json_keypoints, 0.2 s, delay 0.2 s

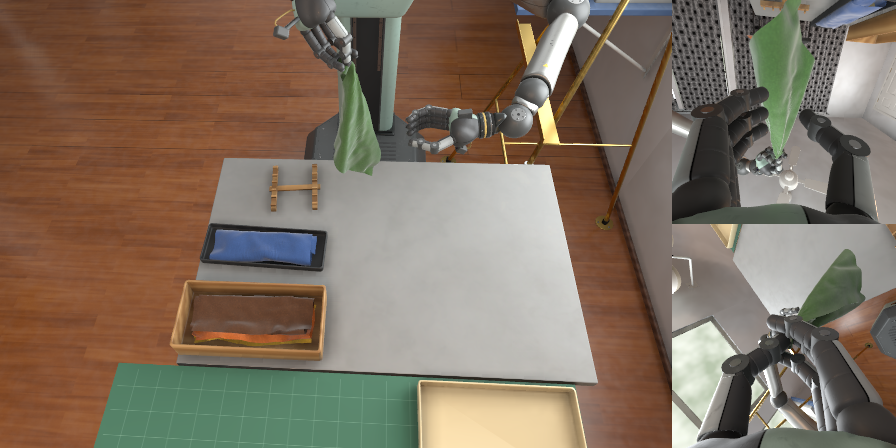R 635 -29 1212, 31 54 -78, -50 -61 -62, 0, tips 0 -2 143, 23 -8 143, 0 11 150, -23 -5 143. L 622 132 987, 9 -99 -12, 100 9 1, 34, tips 0 26 145, 23 -25 146, 0 -25 146, -23 -25 146. Base. Camera 1451 35 1870, -54 -7 -84, -7 100 -4
{"right": {"points": [598.1, -94.1, 1305.7, 640.0, -23.0, 1218.0, 630.1, -35.1, 1205.7], "thumb": [0.0, -1.7, 143.4], "index": [23.0, -7.6, 142.9], "middle": [0.0, 11.3, 150.4], "ring": [-23.0, -4.5, 143.0]}, "left": {"points": [610.6, 250.4, 1001.1, 648.4, 134.3, 987.3, 595.1, 129.3, 987.1], "thumb": [0.0, 26.4, 145.2], "index": [23.0, -24.8, 146.5], "middle": [0.0, -24.8, 146.4], "ring": [-23.0, -24.9, 146.3]}, "base": [0.0, 0.0, 0.000]}

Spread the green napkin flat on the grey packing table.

{"right": {"points": [598.3, -94.3, 1305.5, 639.1, -21.7, 1218.5, 633.4, -36.4, 1205.9], "thumb": [0.0, 10.6, 136.7], "index": [23.0, -7.2, 142.8], "middle": [0.0, -8.8, 141.9]}, "left": {"points": [610.4, 250.4, 1001.3, 648.1, 134.2, 987.5, 595.0, 129.2, 987.2], "thumb": [0.0, 26.5, 145.1], "index": [23.0, -24.9, 146.4], "middle": [0.0, -24.9, 146.3], "ring": [-23.0, -25.0, 146.2]}, "base": [0.2, -0.1, 0.000]}
